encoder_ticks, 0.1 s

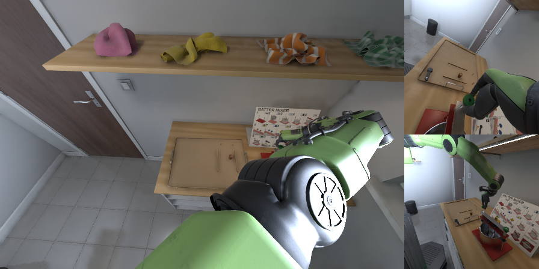R joints -61 75 43 64 52, 123 -656 229, -1 0 -100, 88 47 0, 12, tips 15 28 124, 15 65 125, 6 45 62, -10 43 55. Torso joints 928. Base. Head -41 53. Camera 107 -49 875, 46 -40 -80, -65 -76 0
1352,2902,2535,2779,2636,12,15,28,124,15,65,125,6,45,62,-10,43,55,928,0,0,2048,1583,2647

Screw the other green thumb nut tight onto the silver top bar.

1369,2883,2540,2743,2668,0,16,41,120,17,53,121,6,45,63,-10,42,56,928,0,0,2048,1584,2647
